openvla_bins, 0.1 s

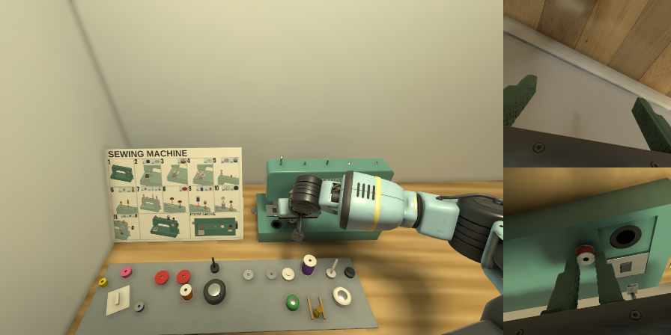R 129 160 696, -1 47 88, -100 2 -2, 19. L -335 940 461, -12 79 60, 26 61 -75, 110. Base. Head -15 38. Camera 1398, 0 -79 -61

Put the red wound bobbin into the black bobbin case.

121 128 128 128 128 128 31 128 128 128 128 128 128 255 128 128 128 128 128
